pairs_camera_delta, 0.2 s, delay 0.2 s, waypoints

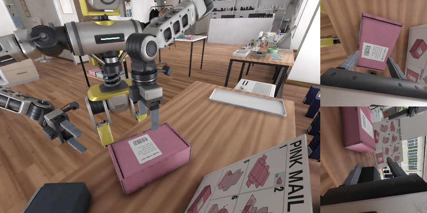R -255 113 467, 84 47 -29, 18 -73 -65, 75. L -37 36 459, 3 85 52, 49 44 -75, 80. Base. Camera 1231, -3 -85 -52

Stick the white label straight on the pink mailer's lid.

R: position x=-2 y=+1 z=+0 rotation rx=+0.2 ry=-0.2 rz=-0.4 | L: position x=+2 y=-2 z=-1 rotation rx=+0.0 ry=-0.3 rz=-0.2 grip=+1 | base forward=+0 left=+0 turn_left=+0.0
